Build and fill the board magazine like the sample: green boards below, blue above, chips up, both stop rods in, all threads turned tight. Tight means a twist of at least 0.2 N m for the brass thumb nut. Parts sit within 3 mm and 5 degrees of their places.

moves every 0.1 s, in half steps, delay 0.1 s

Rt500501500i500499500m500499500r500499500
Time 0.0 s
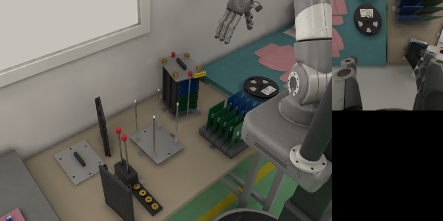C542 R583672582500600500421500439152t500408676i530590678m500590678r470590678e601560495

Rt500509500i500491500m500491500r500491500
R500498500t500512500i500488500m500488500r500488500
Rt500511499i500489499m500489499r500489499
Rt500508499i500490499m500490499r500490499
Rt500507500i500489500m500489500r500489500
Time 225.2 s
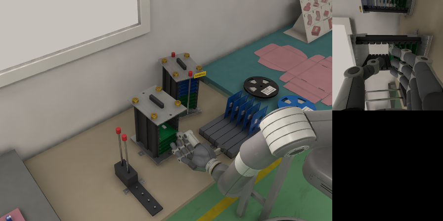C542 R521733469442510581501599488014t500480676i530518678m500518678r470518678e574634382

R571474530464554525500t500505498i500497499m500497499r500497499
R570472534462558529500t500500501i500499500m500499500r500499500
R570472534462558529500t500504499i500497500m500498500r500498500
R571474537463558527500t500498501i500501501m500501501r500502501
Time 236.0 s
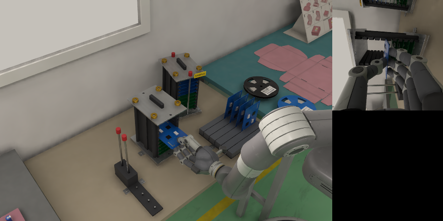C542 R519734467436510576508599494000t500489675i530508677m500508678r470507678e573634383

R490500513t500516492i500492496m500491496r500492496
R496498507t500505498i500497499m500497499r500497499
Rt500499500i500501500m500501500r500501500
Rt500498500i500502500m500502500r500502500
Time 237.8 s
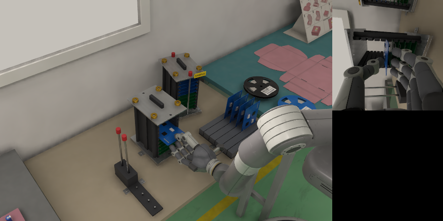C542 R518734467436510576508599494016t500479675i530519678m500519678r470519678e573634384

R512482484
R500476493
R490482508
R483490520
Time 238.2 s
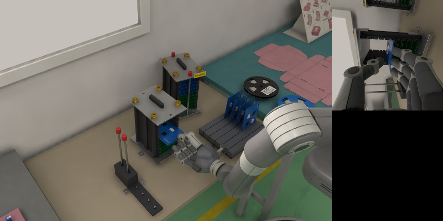C542 R520730465436510576508599494016t500479675i530519678m500519678r470519678e575630382

R477496528
R474498533
R475500532
R477500528
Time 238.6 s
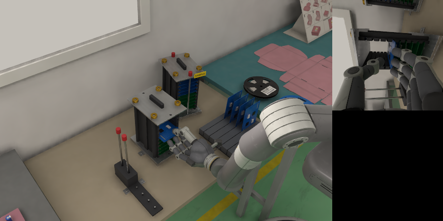C542 R515730471436510576508599494017t500479675i530519678m500519678r470519678e574630386

R482500519
R490500513
R495500509
hold
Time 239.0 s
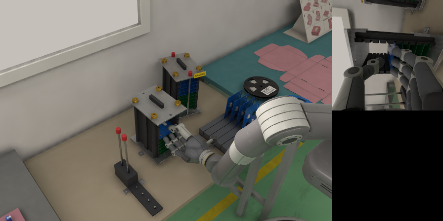C542 R511730475436510576508599494017t500479675i530519678m500519678r470519678e572631389

R499500502
hold
R500498500
hold
hold
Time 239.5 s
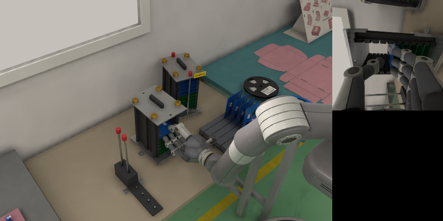C542 R511730475436510576508599494017t500479675i530519678m500519678r470519678e572631389

R500500500
R506500494
R515498483
R530492473499502502500
R547488467494510506500
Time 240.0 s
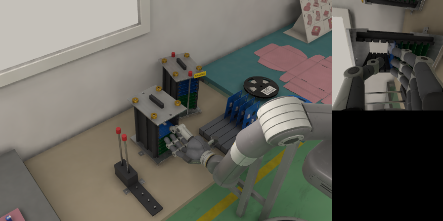C542 R513729473436510576508599494017t500479675i530519678m500519678r470519678e573631388

R558484480484524512500t500501500m500498500r500499500e517456507
R565482508474540517500t500507498i500496499m500495499r500496499e515438539
R568478530468550523500t500501500i500499500m500498500r500499500e516428560
R570474539464556525500t500508497i500495498m500495498r500495498
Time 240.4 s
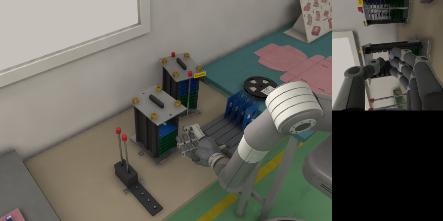C542 R527726471452516586495598479011t500482675i530517677m500517678r470517678e576621389

R571474541463558527500t500499501i500499500m500499500r500499500
R568476542463560527500t500503499i500498500m500497499r500498500
R567478544465562528500t500508497i500496499m500495499r500496499
R567478544468562527500t500498502i500501501m500502501r500501501
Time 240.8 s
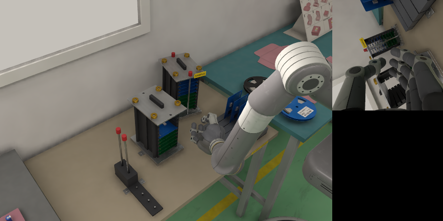C542 R543721480487534593462585463006t500484674i530515677m500514677r470515677e582605405

R565480543469562528500t500496502m500503501
R565482543469562528500
R564482545472562528500
R564484545473564531500
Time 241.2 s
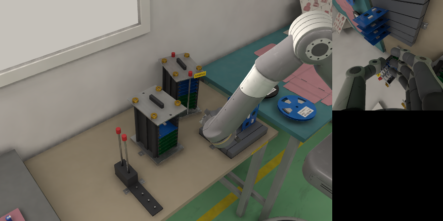C542 R558717489518555582430566471009t500483675i530516678m500516678r470516678e591594422

R564486545473564531500
R564488545475562532500
R563488546475562534500
R562490545477562535500
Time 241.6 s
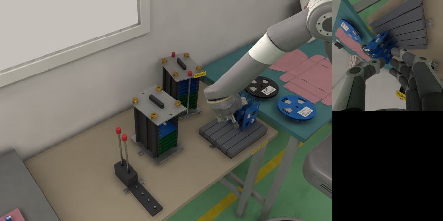C542 R573715498535575556410543500010t500482675i530516678m500516678r470516678e603586436

R563492544477560535500
R562494541479560536500
R562496541480558539500
R560498540479556541500
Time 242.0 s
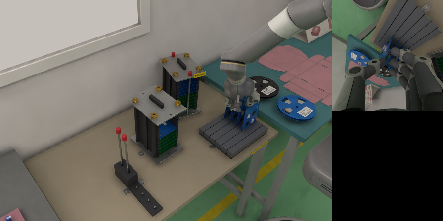C542 R586714506531591526409520537010t500482675i530516678m500516678r470516678e617580446

R558500539480556542500
R558502536481554540500
R548508528484544535500
R533518519491528523500
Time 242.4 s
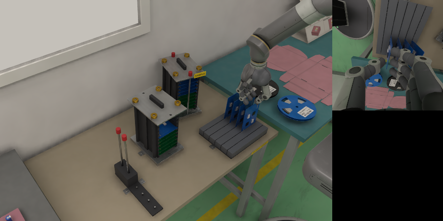C542 R598714514508600504429503570010t500482675i530516678m500516678r470516678e632576453

R516522509496514511500
R503520502
R500512500
hold
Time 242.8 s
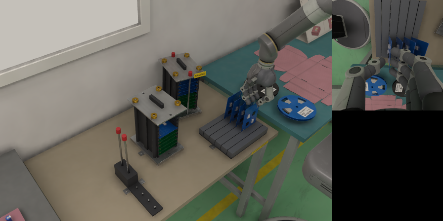C542 R601719516500600500436500577010t500482675i530516678m500516678r470516678e636577458

R501500498500500500500
hold
hold
R493512508
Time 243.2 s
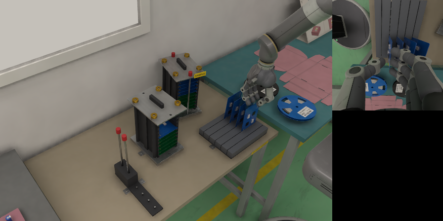C542 R601719515500600500436500577010t500482675i530516678m500516678r470516678e636577458

R487522514
R491528511498500499500
R498524503
R501520498
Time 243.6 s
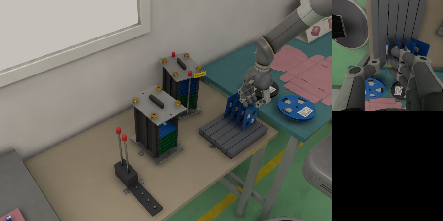C542 R600724517501600499436501577010t500482675i530516678m500516678r470516678e634579462

R501516498
R499512502
R497510501
R497510501t500504501i500497501m500497501r500496501
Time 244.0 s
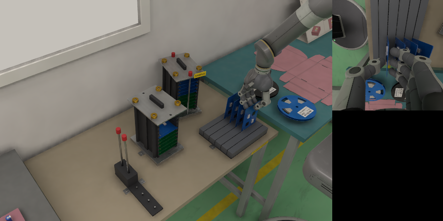C542 R600726517500600500436500577008t500482675i530514677m500514677r470514678e633581463

hold
Rt500505500i500497501m500497501r500496500
Rt500506499i500496500m500496500r500495499
Rt500503499i500499500m500499500r500499500
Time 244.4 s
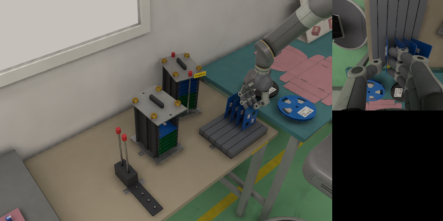C542 R599726518499600501436499577001t500485676i530510678m500510678r470510678e633580463

Rt500509496i500497498m500497498r500496498
Rt500516492i500494497m500494497r500493497
Rt500522488i500491495m500491495r500490495
Rt500521489i500492496m500491496
R501502498i500491497r500490496
R501490498
R499470495499498497500
